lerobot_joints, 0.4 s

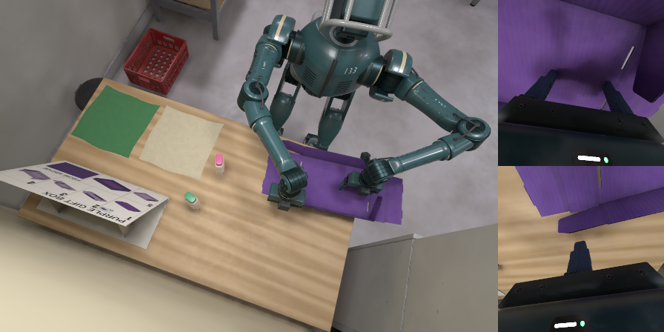R joints 102 1 -100 47 -79 85 -141, 606 -14 896, 13 2 -99, -11 99 1, 0. L joints 113 51 -116 109 -79 78 -120, 438 234 835, 1 0 -100, -11 99 0, 89. Torso joints 249. Base. Camera 867 -98 1883, -34 -6 -94, -32 94 5
{"right_j1.pos": 102.5, "right_j2.pos": 1.3, "right_j3.pos": -99.9, "right_j4.pos": 47.2, "right_j5.pos": -78.8, "right_j6.pos": 85.3, "right_j7.pos": -141.1, "right_grip.pos": 0, "left_j1.pos": 113.2, "left_j2.pos": 51.1, "left_j3.pos": -116.0, "left_j4.pos": 108.9, "left_j5.pos": -79.1, "left_j6.pos": 78.1, "left_j7.pos": -120.2, "left_grip.pos": 81, "t1.pos": 249.3, "forward.pos": 0.0, "left.pos": 0.0, "turn_left.pos": 0.0}

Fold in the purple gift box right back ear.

{"right_j1.pos": 100.6, "right_j2.pos": 5.6, "right_j3.pos": -101.8, "right_j4.pos": 56.5, "right_j5.pos": -80.3, "right_j6.pos": 81.1, "right_j7.pos": -136.2, "right_grip.pos": 0, "left_j1.pos": 112.4, "left_j2.pos": 50.9, "left_j3.pos": -116.7, "left_j4.pos": 109.0, "left_j5.pos": -79.8, "left_j6.pos": 77.4, "left_j7.pos": -120.0, "left_grip.pos": 81, "t1.pos": 249.3, "forward.pos": 0.0, "left.pos": 0.0, "turn_left.pos": 0.0}
